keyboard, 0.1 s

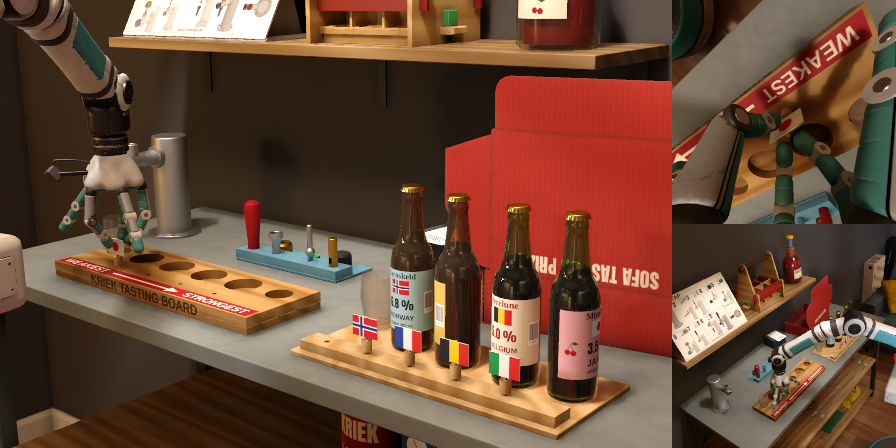R -387 428 1664, 0 100 1, 67 0 74, 21, tips 0 -18 146, 108 -35 134, 11 15 146, -11 15 146, -107 -35 134. Camera 510, -1 24 97, 100 2 0

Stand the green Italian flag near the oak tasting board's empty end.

> d12 r7 s12 i1 q1 l1
